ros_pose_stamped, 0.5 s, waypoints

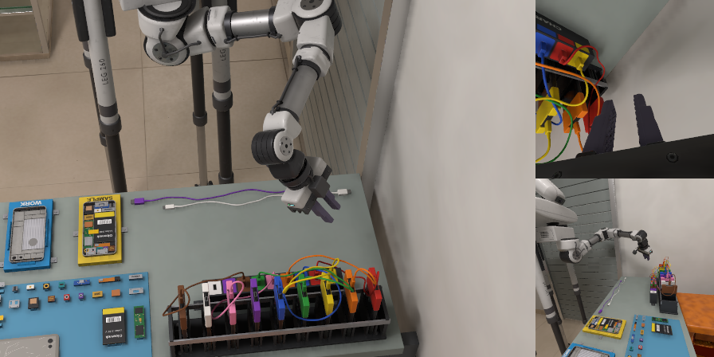R 758 211 234, 23 52 -82, -66 70 26, 23. Base. Camera 1721 -283 1624, -60 22 -77, 31 95 3
pose: {position: {x: 0.7584, y: 0.2107, z: 0.2344}, orientation: {x: -0.319, y: 0.899, z: 0.218, w: 0.208}}
gripper: {position: 0.0227}
base: {forward: 0.0000, left: 0.0000, turn_left: 0.000}

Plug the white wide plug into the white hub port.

pose: {position: {x: 0.6730, y: 0.2389, z: 0.1844}, orientation: {x: 0.079, y: 0.944, z: 0.307, w: 0.092}}
base: {forward: -0.0001, left: -0.0002, turn_left: -0.001}
